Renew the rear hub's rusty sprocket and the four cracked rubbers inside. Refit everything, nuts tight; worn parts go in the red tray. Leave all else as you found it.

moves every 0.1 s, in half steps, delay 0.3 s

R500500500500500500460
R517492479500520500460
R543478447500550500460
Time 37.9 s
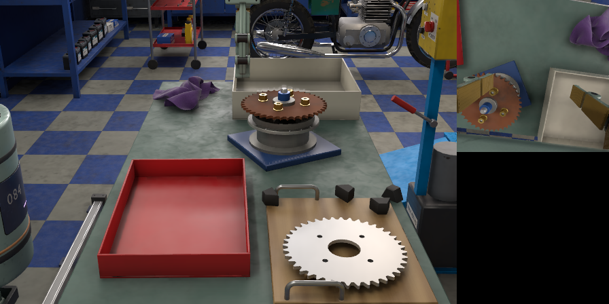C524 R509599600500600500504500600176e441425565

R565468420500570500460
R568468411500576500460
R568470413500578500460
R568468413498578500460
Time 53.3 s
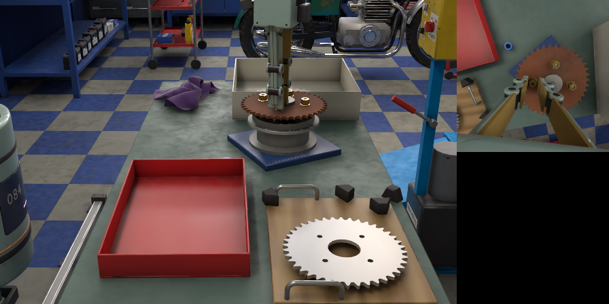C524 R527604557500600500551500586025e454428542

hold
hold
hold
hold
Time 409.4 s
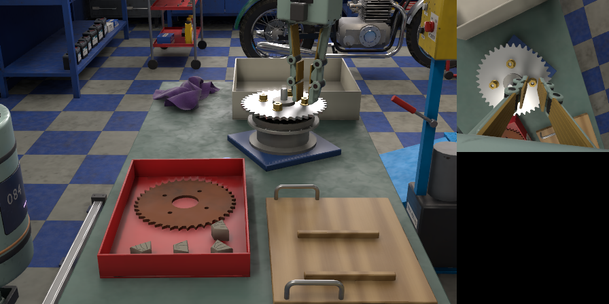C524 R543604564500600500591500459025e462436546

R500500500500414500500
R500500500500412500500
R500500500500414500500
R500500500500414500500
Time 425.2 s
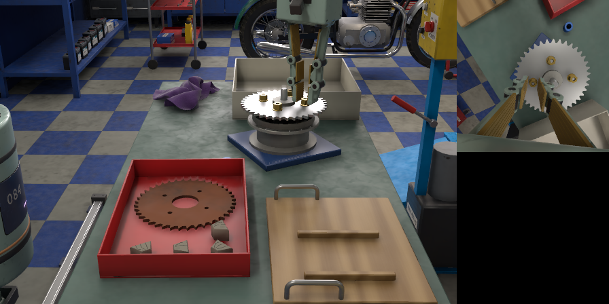C524 R543604564500600500411500546025e462435546

R500500500500412500500
R500500500500414500500
R500500500500414500500
R500500500500414500500
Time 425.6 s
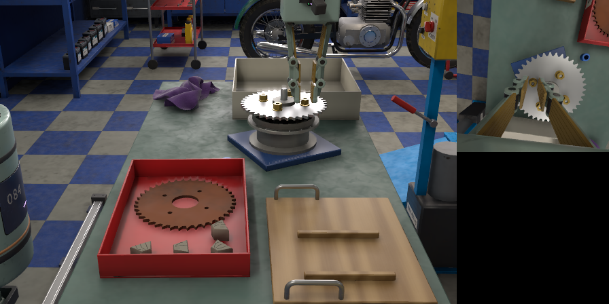C524 R543604564500600500400500493025e462435546

R500500500500414500500
R500500500500428500484
R500500500500462500500
R500500500500488500500
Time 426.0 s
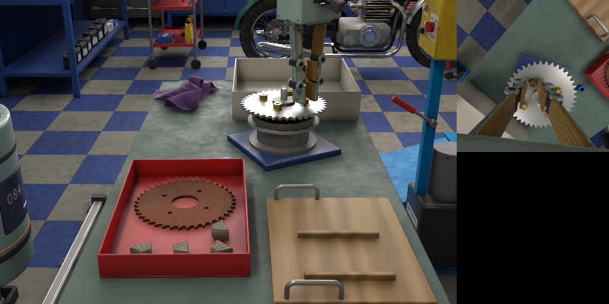C524 R543604564500600500428500430025e462435546

hold
hold
hold
R500500500500516500493
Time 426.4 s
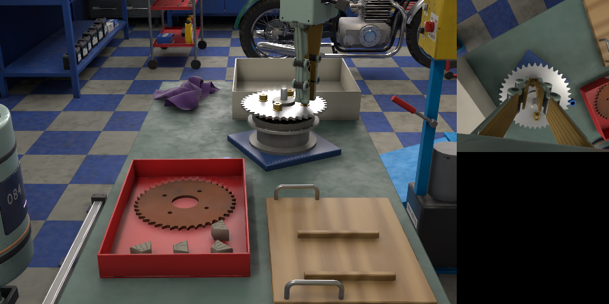C524 R543604564500600500442500419016e462435546

R500500500500548500500
R500500500500576500500
R500500500500586500500
R500500500500586500500
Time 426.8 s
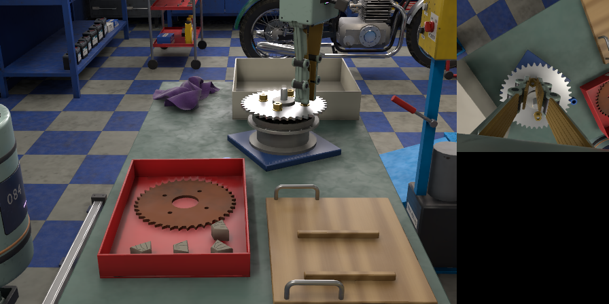C524 R543604564500600500430500428016e462435546

R500500500500586500500
R500500500500586500500
R500500500500586500500
R500500500500586500500
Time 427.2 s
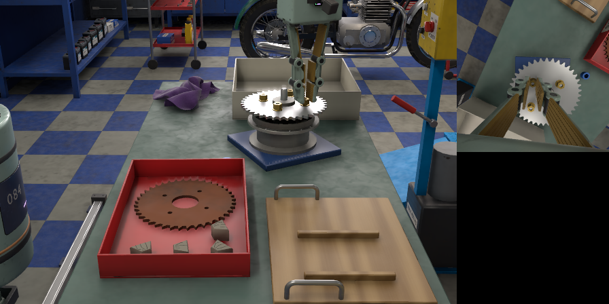C524 R543604564500600500403500474016e462435546

R500500500500586500500
R500500500500586500500
R500500500500586500500
R500500500500586500500
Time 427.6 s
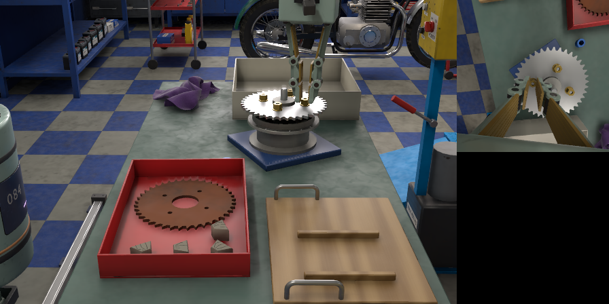C524 R543604564500600500406500534016e462435546

R500500500500586500500
R500500500500586500500
R502500500500586500500
R502500500500586500500
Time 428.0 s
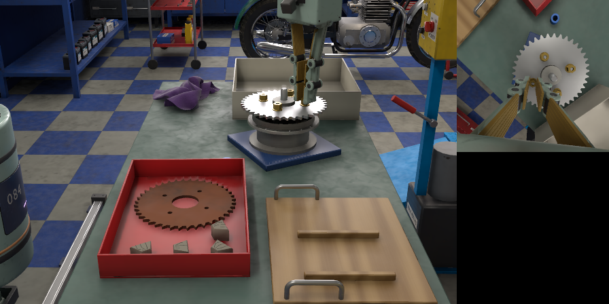C524 R543604564500600500443500582016e462435546

R502500500500586500500
R502500500500586500500
R502500500500586500500
R502500498500586500500
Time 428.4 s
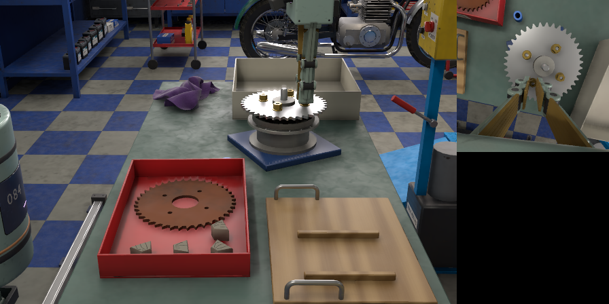C524 R543604565500600500509500600016e462435546

R502500498500586500500
R502500498500586500500
R500500498500586500500
R500500498500586500500
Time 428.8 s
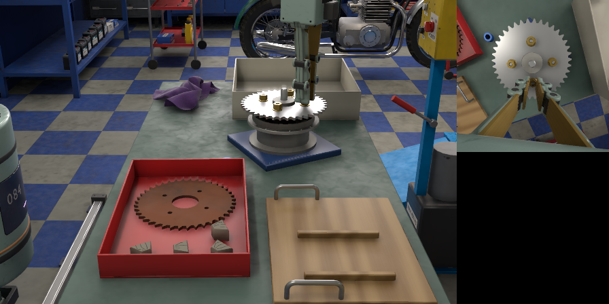C524 R543604565500600500565500576016e462435546

R500500498500586500500
R500500498500584500500
R500500498500586500500
R500500498500586500500
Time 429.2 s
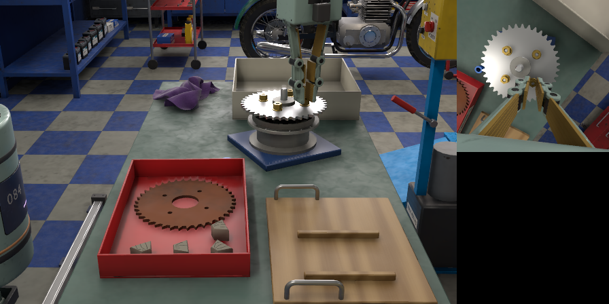C524 R543604565500600500595500532016e462435545

R500500498500586500500
R500500498500586500500
R500500498500586500500
R500500498500580500500
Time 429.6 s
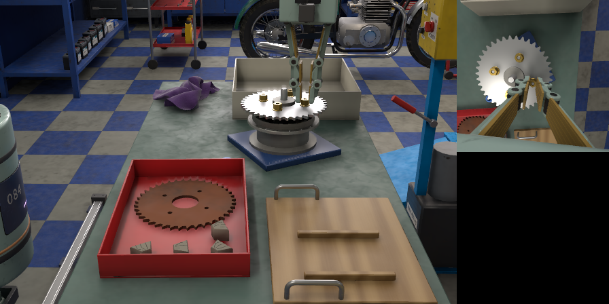C524 R543604565500600500596500471016e462435545

R500500498500552500500
R500500500500524500500
hold
hold
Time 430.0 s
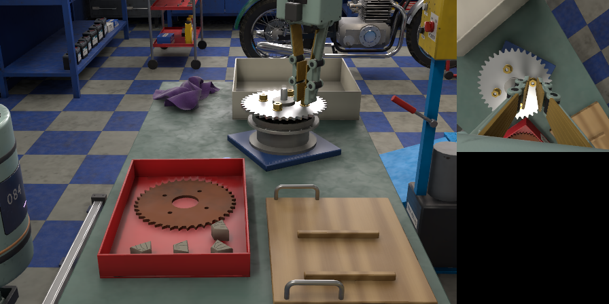C524 R543604564500600500564500423017e462435545

R500500500500500500510
R500500500500500500509
hold
hold
R500496500
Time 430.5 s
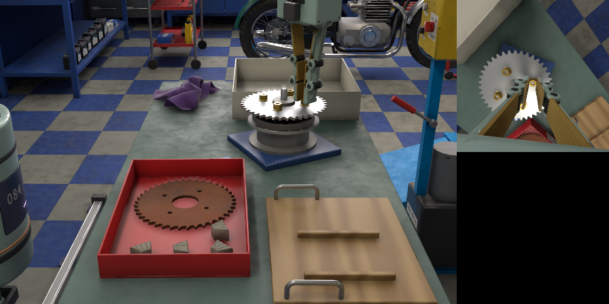C524 R543604564500600500562500422020e462435545

R500474500
R500448500
R498432498
R493438495498498500500
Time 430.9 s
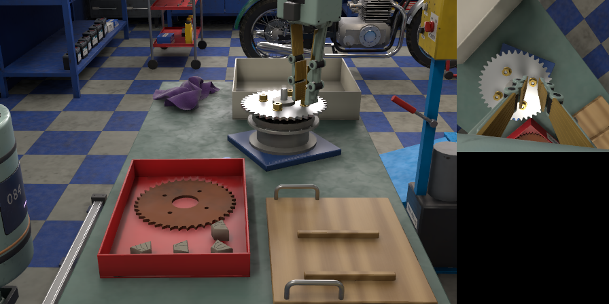C524 R543604564500600500562500422027e462435545

R467462485498480502500
R437486471500462502517
R417512460500448500500
R410526455500444500500
